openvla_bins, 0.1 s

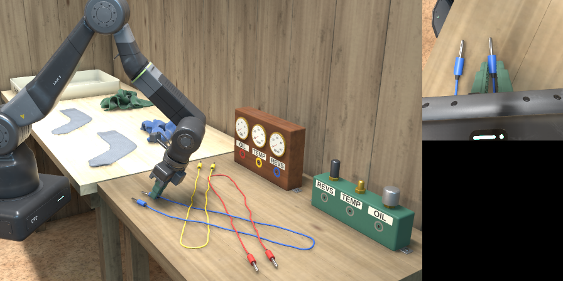R -157 150 1356, -44 73 52, 49 -29 82, 12. Base. Camera 1474, 0 -94 -34

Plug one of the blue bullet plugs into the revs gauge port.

130 123 126 128 135 130 0 128 128 128
